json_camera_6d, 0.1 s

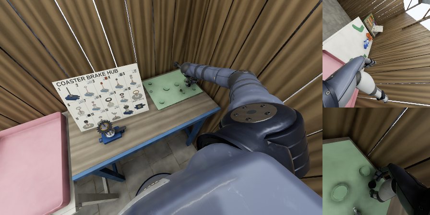R 213 -178 905, 0 58 81, 73 -56 40, 32, tips 15 23 124, 23 70 125, 7 70 125, -10 40 66, -21 39 59. L -610 98 150, -60 -69 41, 75 -66 -2, 96, tips 15 12 123, 21 -106 124, 4 -106 125, -13 -107 122, -28 -104 102. Base. Head -36 55. Camera 1517, 0 -58 -82
{"right": {"position": [0.213, -0.178, 0.905], "rotation": [-0.688, -0.590, 0.422, 0.726, -0.559, 0.401], "gripper": 0.032, "thumb": [0.015, 0.023, 0.124], "index": [0.023, 0.070, 0.125], "middle": [0.007, 0.070, 0.125], "ring": [-0.010, 0.040, 0.066], "little": [-0.021, 0.039, 0.059]}, "left": {"position": [-0.610, 0.098, 0.150], "rotation": [-0.282, -0.293, -0.914, 0.750, -0.661, -0.019], "gripper": 0.096, "thumb": [0.015, 0.012, 0.123], "index": [0.021, -0.106, 0.124], "middle": [0.004, -0.106, 0.125], "ring": [-0.013, -0.107, 0.122], "little": [-0.028, -0.104, 0.102]}, "base": [0.000, 0.000, 0.000], "head": [-0.636, 0.953]}

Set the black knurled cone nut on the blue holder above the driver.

{"right": {"position": [0.213, -0.175, 0.911], "rotation": [-0.688, -0.592, 0.420, 0.726, -0.561, 0.399], "gripper": 0.025, "thumb": [0.015, 0.025, 0.124], "index": [0.023, 0.065, 0.125], "middle": [0.007, 0.065, 0.125], "ring": [-0.010, 0.040, 0.066], "little": [-0.021, 0.039, 0.059]}, "left": {"position": [-0.610, 0.098, 0.150], "rotation": [-0.281, -0.292, -0.914, 0.750, -0.661, -0.019], "gripper": 0.096, "thumb": [0.015, 0.012, 0.123], "index": [0.021, -0.106, 0.124], "middle": [0.004, -0.106, 0.125], "ring": [-0.013, -0.107, 0.122], "little": [-0.028, -0.104, 0.102]}, "base": [0.000, 0.000, 0.000], "head": [-0.634, 0.954]}
